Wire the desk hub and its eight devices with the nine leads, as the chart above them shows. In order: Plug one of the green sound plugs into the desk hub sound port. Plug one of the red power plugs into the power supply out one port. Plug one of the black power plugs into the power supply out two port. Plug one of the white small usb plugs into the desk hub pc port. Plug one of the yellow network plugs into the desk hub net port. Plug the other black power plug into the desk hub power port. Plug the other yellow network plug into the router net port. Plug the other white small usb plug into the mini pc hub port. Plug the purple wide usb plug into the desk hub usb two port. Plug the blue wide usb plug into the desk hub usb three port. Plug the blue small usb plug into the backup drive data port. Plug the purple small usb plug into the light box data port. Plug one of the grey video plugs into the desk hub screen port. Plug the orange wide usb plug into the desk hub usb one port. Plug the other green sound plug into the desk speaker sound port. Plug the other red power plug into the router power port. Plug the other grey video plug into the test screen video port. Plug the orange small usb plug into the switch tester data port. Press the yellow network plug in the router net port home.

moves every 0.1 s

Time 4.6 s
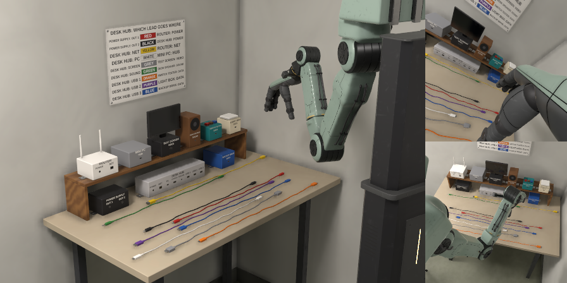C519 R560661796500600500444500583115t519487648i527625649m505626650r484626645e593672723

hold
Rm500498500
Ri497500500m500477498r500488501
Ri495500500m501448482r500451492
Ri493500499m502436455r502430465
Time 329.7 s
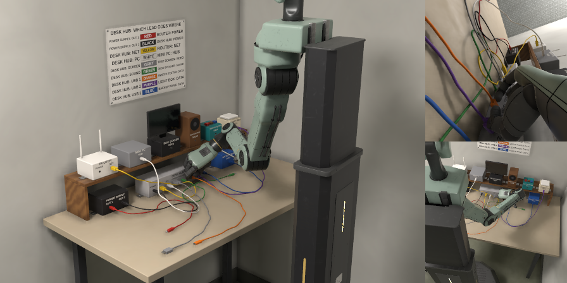C519 R471745837454583532433492426002t523540628i526570630m508554576r486552567e534694761

R494500506
R494500506
R493500506
R493500507
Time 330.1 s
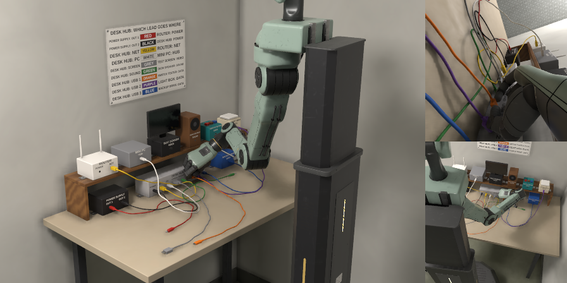C519 R471745838454583532433492426002t523540628i526570630m508554576r486552567e533694762

R494501506
hold
hold
R498501502t502517491i502483490
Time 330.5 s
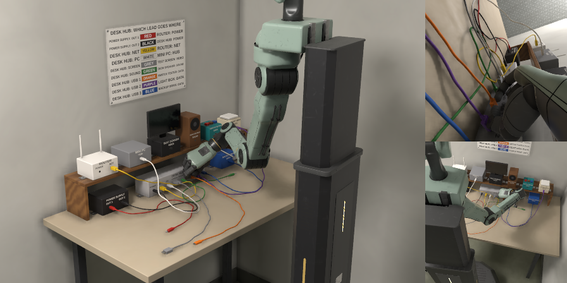C519 R470745839454583532433492426002t523540628i526570630m508554576r486552567e533694763

R500501500t500506497i500494497
Rt501500500i501500500
R500499501t500499500i501501500
R501492500t500499500i501501500
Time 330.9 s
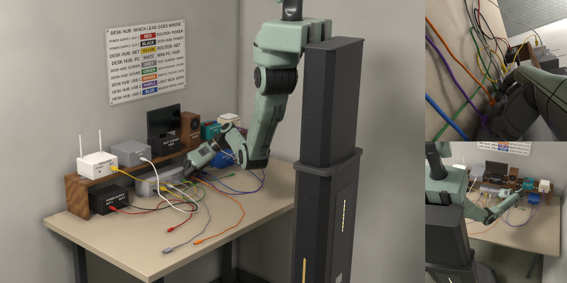C519 R470745838454583532433492426003t523540628i526570631m508554576r486552567e533694762

R501485499500499500500t500498500i500501500
R502483498t500496500i500505500m500499504r500499503
R502485498500500500500i499505500m500499507r501497507
R501491499t499499501i498504500m500500507r501497508
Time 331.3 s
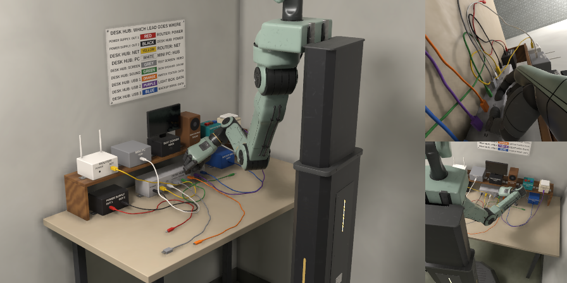C519 R471738838454583532434492426008t523536628i525575631m508553580r486550570e534694762

Rm500500507r500498508
Rm500500506
Rm499499505r500500503
R502499499t500502500i500498500m499500503r500500502
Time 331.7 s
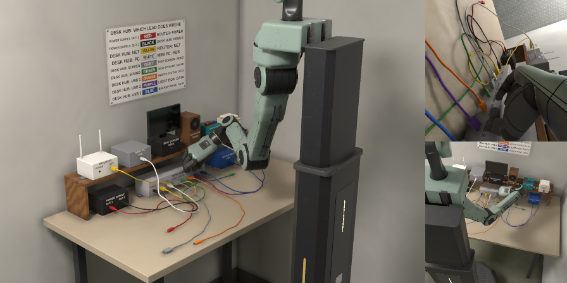C519 R471738838454583532434492426008t522537629i524576631m508553588r486548578e534694762

R510493494500502500500t500503499i500497499m500500501r500500501
R519487490500505501500t500501500i500499500m500500501r500500501
R523485496501510501500t500501499i500497499
R523486504502515501500t501505497i501494497m500500497r500501497
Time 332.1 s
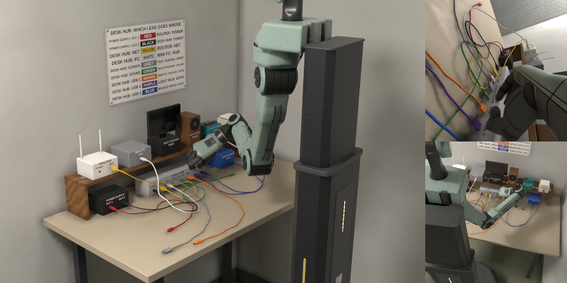C519 R478733836456582537428492431005t522539629i524574630m508552589r486548580e538698756

R520488509502517501500t500498500i500499500m500500501r501500500
R517491512502517501500t500499501i500502501m500500501r500500501
R516493513502517501500
R517495513502518501500
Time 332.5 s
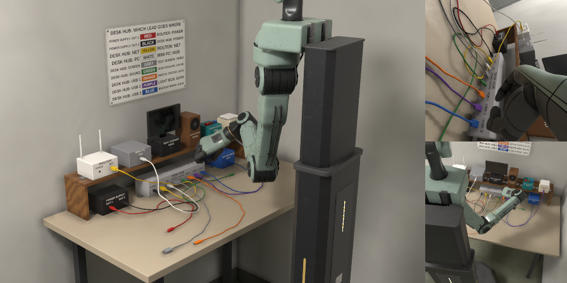C519 R486729840465580548414492449004t522539628i524573630m508552589r487548580e541702749

R517497513502518501500
R516498513503517501500
R517499513503517500500
R517500513502517500500
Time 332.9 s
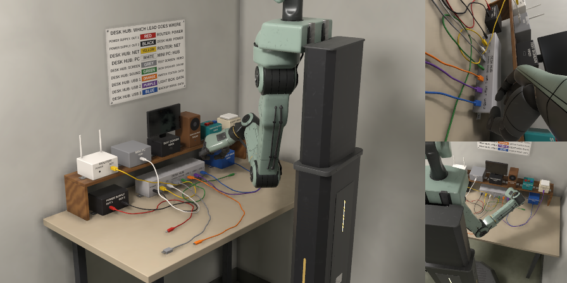C519 R494727847478579558404492474005t522539629i524574630m508552589r486549580e543704743

R516500513502517500500
R516501513503517500500
R516503512503517500500
R516505512503518499500
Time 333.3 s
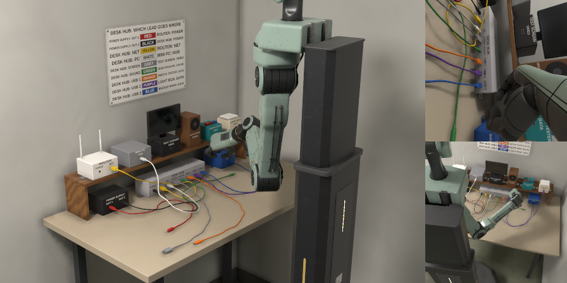C519 R502728853494577564400492500005t522539629i524574630m508552589r486549580e543706738

R516507513503518499500
R516510513502517499500
R516513513502517499500
R516516513503517499500
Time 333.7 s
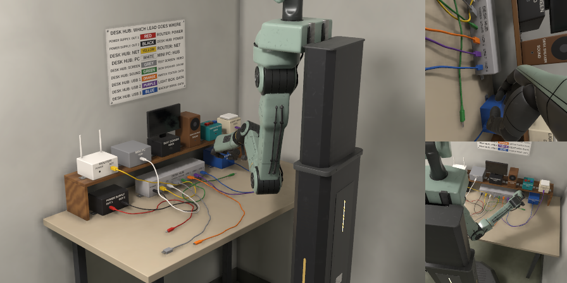C519 R511732860514575565405493529005t522539629i524574630m508552589r486549580e543707734

R516520512503517498500
R515522512502517498500
R513520510502514499500
R509516508502511499500
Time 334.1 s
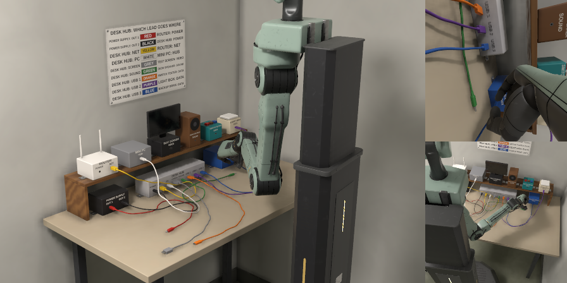C519 R519741865531573561415493551005t522539629i524574630m508552589r486549580e542707733

R504510503
R501503500
hold
hold
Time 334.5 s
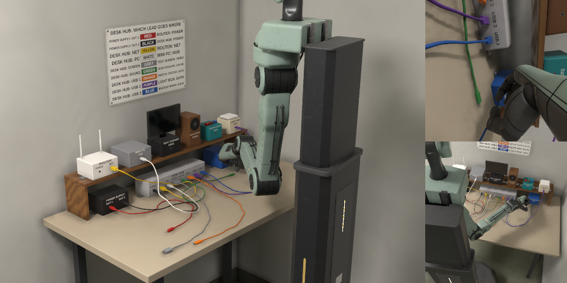C519 R520743866534572560417493556005t522539629i524574630m508552589r486549580e542707733

R497503497500504500500
R494507494500509500500
R492510490500512499500
R491511489500513499500
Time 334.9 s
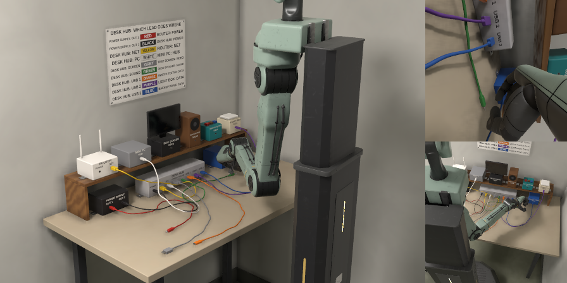C519 R519746863541572556424493565005t522539629i524574630m508552589r486549580e540707731

R492512491500510500500
R495514494500507500500
R498514496500504500500
R499511498
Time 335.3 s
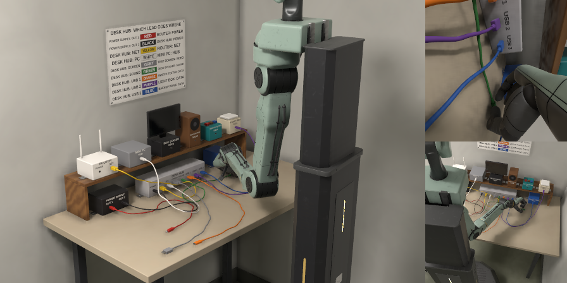C519 R517751860548572551432493573005t522539629i524574630m508552589r486549580e539708730

R500506499
R500505500
R500505500t501499501
Rt502499501
Rt502501501i500499501
Rt501504501i500496501
